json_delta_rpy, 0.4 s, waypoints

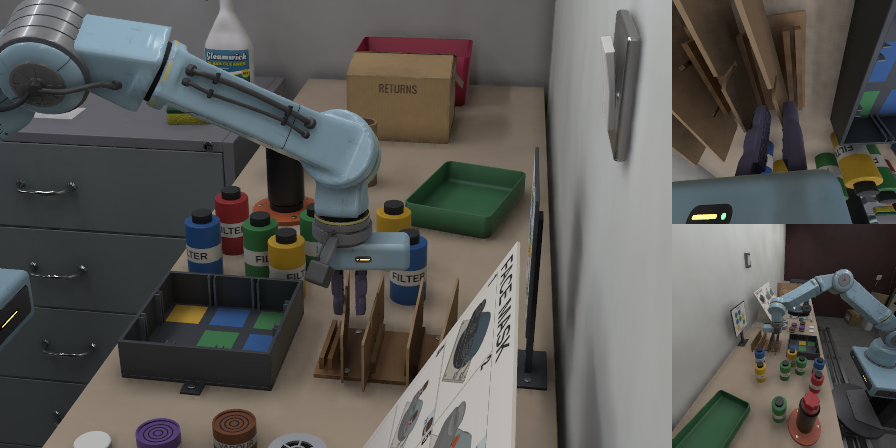R 687 25 65, 1 0 -100, -99 -10 -1, 14. Camera 864 -1003 643, -16 90 -41, 99 17 -1

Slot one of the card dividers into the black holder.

{"arm": {"position": {"x": 0.0, "y": -0.3, "z": 0.2}, "grip": 0.00}}
